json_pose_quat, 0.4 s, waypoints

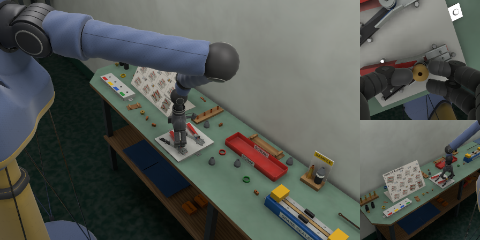R 394 -625 52, 0 -1 -100, -93 -37 0, 19, tips 0 -21 158, 15 20 160, -15 20 160. Base. Camera -801 -862 1163, 77 15 -63, 21 -98 2
{"arm": {"position": [0.394, -0.625, 0.052], "rotation": [0.003, 0.828, -0.561, 0.001], "gripper": 0.019, "thumb": [0.000, -0.021, 0.158], "index": [0.015, 0.020, 0.160], "middle": [-0.015, 0.020, 0.160]}, "base": [0.000, 0.000, 0.000]}

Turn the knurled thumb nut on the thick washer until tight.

{"arm": {"position": [0.393, -0.625, 0.052], "rotation": [0.002, 0.978, -0.208, 0.001], "thumb": [0.000, -0.022, 0.158], "index": [0.015, 0.021, 0.160]}}
